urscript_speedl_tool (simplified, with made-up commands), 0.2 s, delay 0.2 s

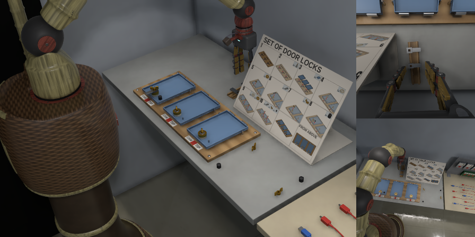R 158 1057 1656, -1 100 -1, -56 0 83, 58. Base. Camera 1959, -6 61 79, 99 10 0

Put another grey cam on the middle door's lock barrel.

speedl(in_tool([0.005, 0.001, 0.016, 0.00, 0.00, -0.02]), a=5)
rq_move(143)
set_base([0.000, 0.000, 0.00])
